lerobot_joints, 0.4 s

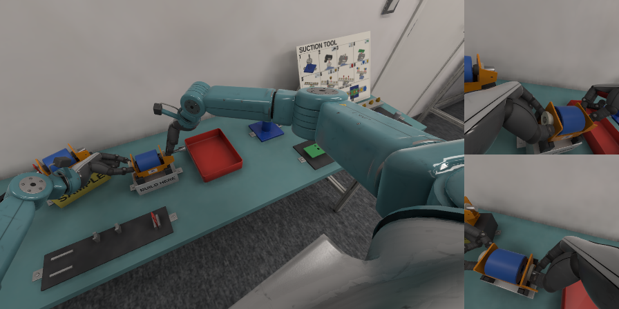R joints 73 31 -79 71 72 -55 68, 594 -117 106, -21 54 -82, 91 -21 -37, 0, tips 17 36 124, 18 57 126, 6 46 63. L joints 50 12 -41 55 81 -45 24, 606 5 105, -19 -85 -49, -98 10 19, 13, tips 16 -27 124, 15 -66 125, 6 -45 62. Torso joints 379. Base. Head -33 48. Camera 112 -43 584, 57 -36 -74, -54 -84 0
{"right_j1.pos": 72.9, "right_j2.pos": 30.5, "right_j3.pos": -79.1, "right_j4.pos": 71.4, "right_j5.pos": 71.8, "right_j6.pos": -54.7, "right_j7.pos": 67.7, "right_grip.pos": 0, "right_thumb_x.pos": 16.8, "right_thumb_y.pos": 36.0, "right_thumb_z.pos": 124.4, "right_index_x.pos": 17.7, "right_index_y.pos": 56.5, "right_index_z.pos": 126.3, "right_middle_x.pos": 6.3, "right_middle_y.pos": 45.6, "right_middle_z.pos": 62.6, "left_j1.pos": 50.4, "left_j2.pos": 12.1, "left_j3.pos": -40.6, "left_j4.pos": 54.8, "left_j5.pos": 81.4, "left_j6.pos": -44.8, "left_j7.pos": 24.2, "left_grip.pos": 14, "left_thumb_x.pos": 15.5, "left_thumb_y.pos": -27.2, "left_thumb_z.pos": 124.1, "left_index_x.pos": 15.1, "left_index_y.pos": -66.0, "left_index_z.pos": 125.0, "left_middle_x.pos": 6.3, "left_middle_y.pos": -44.6, "left_middle_z.pos": 62.4, "t1.pos": 379.3, "forward.pos": 0.0, "left.pos": 0.0, "turn_left.pos": 0.0, "pan.pos": -32.8, "tilt.pos": 47.7}

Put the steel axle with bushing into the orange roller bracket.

{"right_j1.pos": 72.9, "right_j2.pos": 30.5, "right_j3.pos": -79.1, "right_j4.pos": 71.4, "right_j5.pos": 71.8, "right_j6.pos": -54.6, "right_j7.pos": 67.8, "right_grip.pos": 10, "right_thumb_x.pos": 17.0, "right_thumb_y.pos": 28.7, "right_thumb_z.pos": 124.4, "right_index_x.pos": 17.4, "right_index_y.pos": 65.0, "right_index_z.pos": 126.3, "right_middle_x.pos": 6.3, "right_middle_y.pos": 44.6, "right_middle_z.pos": 64.6, "left_j1.pos": 50.3, "left_j2.pos": 12.0, "left_j3.pos": -40.6, "left_j4.pos": 54.9, "left_j5.pos": 81.2, "left_j6.pos": -44.6, "left_j7.pos": 24.5, "left_grip.pos": 0, "left_thumb_x.pos": 17.2, "left_thumb_y.pos": -39.2, "left_thumb_z.pos": 121.2, "left_index_x.pos": 16.8, "left_index_y.pos": -53.3, "left_index_z.pos": 121.2, "left_middle_x.pos": 6.3, "left_middle_y.pos": -44.7, "left_middle_z.pos": 62.4, "t1.pos": 379.2, "forward.pos": 0.0, "left.pos": -0.1, "turn_left.pos": 0.0, "pan.pos": -32.6, "tilt.pos": 47.7}
